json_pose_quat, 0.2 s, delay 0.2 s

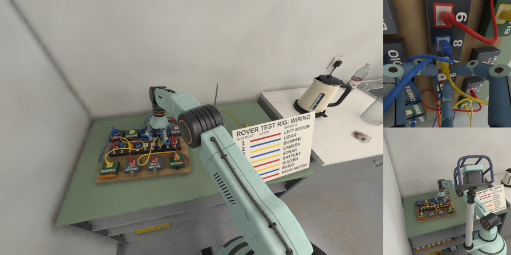R 564 277 929, -29 15 -95, -81 50 32, 32, tips 0 -25 131, 20 12 133, -20 12 133. Base. Camera 49 196 1554, 67 -12 -73, -18 -98 0
{"arm": {"position": [0.564, 0.277, 0.929], "rotation": [0.091, 0.482, -0.861, -0.135], "gripper": 0.032, "thumb": [0.000, -0.025, 0.131], "index": [0.020, 0.012, 0.133], "middle": [-0.020, 0.012, 0.133]}, "base": [0.000, 0.000, 0.000]}

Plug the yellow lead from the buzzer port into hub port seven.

{"arm": {"position": [0.574, 0.271, 0.969], "rotation": [0.092, 0.481, -0.861, -0.135], "gripper": 0.028, "thumb": [0.000, -0.024, 0.132], "index": [0.019, 0.011, 0.133], "middle": [-0.019, 0.011, 0.132]}}
